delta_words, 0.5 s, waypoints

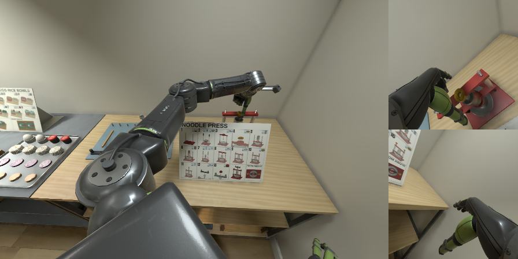R 353 573 27, 46 81 36, 64 -58 50, 96, tips 15 -12 123, 21 106 124, 4 106 125, -13 107 122, -28 104 102. L 258 404 603, -6 100 0, -14 -1 -99, 72, tips 15 12 123, 15 -105 124, 6 -43 74, -10 -40 66, -22 -39 60. Base. Head 51 43. Camera 644, 0 68 74, 100 0 0

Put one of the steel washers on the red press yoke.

R right 0 tipaway 0t500500500i500500500r500500500 L left 9 away 34 tipaway 0t500499500i500500500m501499500r500500500l501500500 B487469499 E499500
